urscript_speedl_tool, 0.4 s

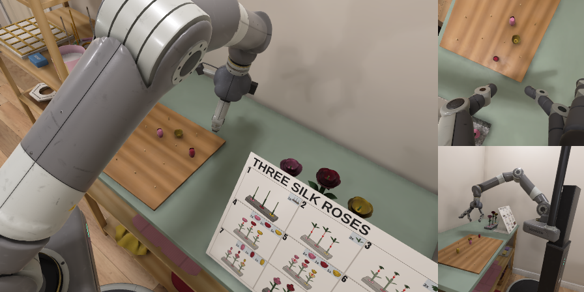R 25 606 669, -20 98 7, 27 -1 96, 57, tips 0 -41 176, 30 125 157, 0 39 178, -30 124 157. Camera 764, 2 74 67, 100 -3 0

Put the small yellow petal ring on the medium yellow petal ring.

speedl(in_tool([0.177, 0.029, 0.123, 0.00, 0.00, 0.00]), a=5)
rq_move(160)
set_thumb([0.000, 0.000, 0.000])
set_index([0.000, 0.000, 0.000])
set_middle([0.000, 0.000, 0.000])
set_ring([0.000, 0.000, 0.000])
